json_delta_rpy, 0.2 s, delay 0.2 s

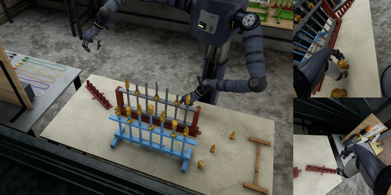R 661 -421 424, 0 0 -100, 90 -43 0, 40, tips 15 19 124, 24 74 125, 6 74 125, -10 41 66, -22 40 59. L 350 71 31, 5 -4 -100, -80 59 -6, 43, tips 15 -18 124, 24 -76 125, 6 -76 126, -10 -40 66, -21 -39 59. Base. Camera 1344 648 1252, -51 -48 -71, -68 74 -1

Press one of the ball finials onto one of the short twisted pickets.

{"left": {"grip": 0.32, "thumb": {"thumb_x": 0.0, "thumb_y": -1.2, "thumb_z": 0.0}, "index": {"index_x": 0.0, "index_y": 2.3, "index_z": 0.0}, "middle": {"middle_x": 0.0, "middle_y": 2.3, "middle_z": 0.0}}}
